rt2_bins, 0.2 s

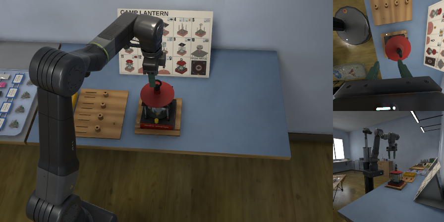R 599 -80 1088, 0 0 -100, 96 27 0, 52. Camera -192 -496 2067, 55 26 -80, 39 -92 -3

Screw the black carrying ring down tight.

0 117 124 134 128 128 128 133
